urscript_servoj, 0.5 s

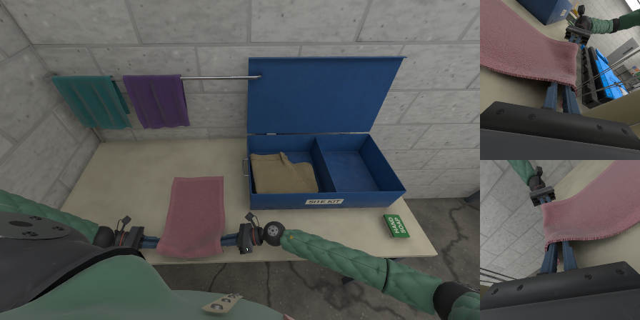R joints 36 28 -92 104 -68 28 -59, 373 193 47, -35 88 -31, 89 21 -41, 12. L joints 26 84 -103 110 25 44 -153, 282 419 46, 35 -88 -31, -79 -46 40, 12. Torso joints 924. Base. Head 20 49. Camera 132 33 860, 62 22 -76, 34 -94 0
servoj([0.6289, 0.4973, -1.6027, 1.8140, -1.1854, 0.4919, -1.0267]) # right
rq_move(228) # right
servoj([0.4616, 1.4732, -1.8045, 1.9146, 0.4392, 0.7685, -2.6782]) # left
rq_move(228) # left
set_torso([0.924])
set_base([0.000, 0.000, 0.0000])
set_head([0.3506, 0.8510])

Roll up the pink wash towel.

servoj([0.6288, 0.5424, -1.5765, 1.8368, -1.1593, 0.5249, -1.0495]) # right
servoj([0.4525, 1.5105, -1.8044, 1.9010, 0.4121, 0.8161, -2.6558]) # left
set_base([0.000, 0.000, -0.0001])
